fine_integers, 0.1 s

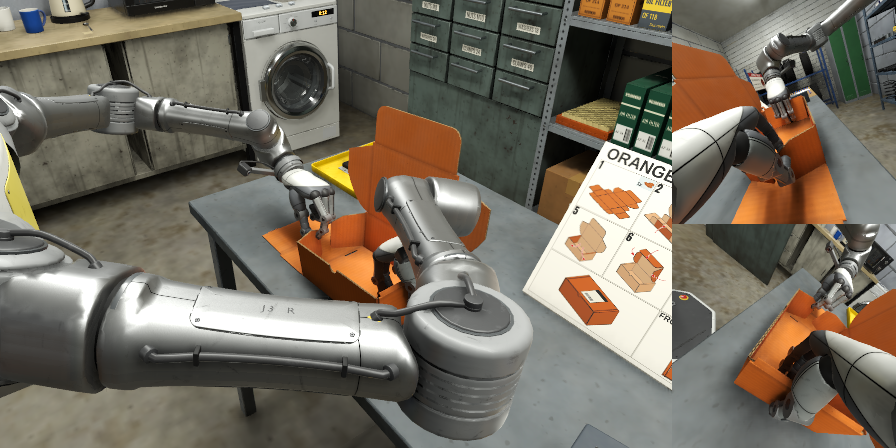R 610 -134 45, 1 -15 -99, -6 99 -15, 32, tips 13 19 134, 25 67 134, 6 67 133, -12 52 71. L 587 104 51, -14 -50 -86, -30 85 -44, 0, tips 19 -46 122, 19 -62 125, 7 -48 68, -11 -47 60. Base. Camera 155 -675 667, 44 71 -55, 84 -54 -3
60982,-13351,4522,-1009,31300,-2436,3152,1337,1906,13435,2501,6666,13395,643,6691,13331,-1226,5236,7141,58732,10393,5144,3785,-28110,7259,0,1886,-4555,12187,1869,-6214,12458,694,-4817,6808,-1085,-4716,6000,0,0,0

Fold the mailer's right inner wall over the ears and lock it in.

60887,-12638,5168,-1006,31303,-1990,2601,1437,2406,13335,2601,7566,13495,640,7784,13396,-1126,4636,7241,58549,10348,4775,3691,-28131,7306,0,1482,-6133,11687,2496,-3552,10385,693,-4771,6856,-1082,-4645,6039,-7,6,6
